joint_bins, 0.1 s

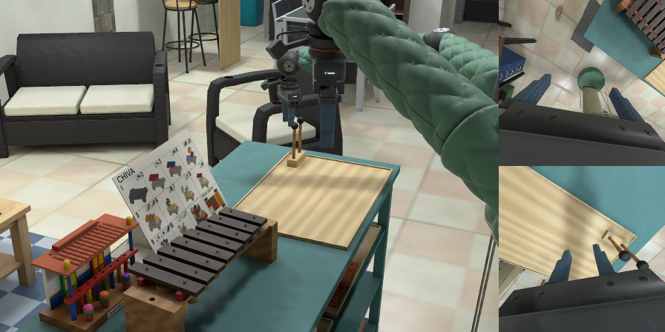R joints 96 85 -105 84 91 -82 -23, 656 -822 232, -1 0 -100, 38 -93 0, 41. L joints 119 62 -86 117 -63 110 -120, 589 316 636, 0 0 -100, 0 -100 0, 110. Torso joints 789. Base. Camera 644 1303 1003, 6 -91 -41, -100 -7 0

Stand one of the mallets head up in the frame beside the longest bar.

126 128 130 118 130 128 111 95 128 128 128 128 128 128 128 255 128 128 128 128
